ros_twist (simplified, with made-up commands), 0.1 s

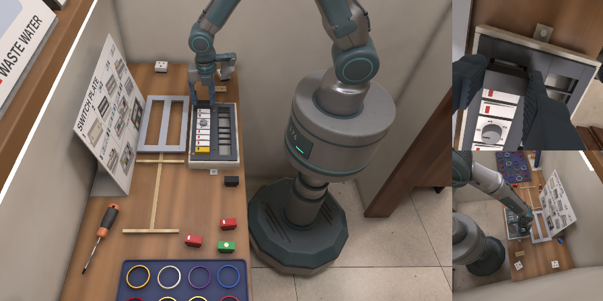R 411 -220 931, -9 4 -100, -91 40 10, 43. Base. Camera 766 616 1731, -30 -57 -76, -91 42 4

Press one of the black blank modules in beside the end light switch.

twist: {linear: {x: -0.003, y: -0.002, z: -0.050}, angular: {x: 0.01, y: 0.02, z: 0.00}}
gripper: {position: 0.034}
cmd_vel: {linear: {x: 0.000, y: 0.000}, angular: {z: 0.00}}
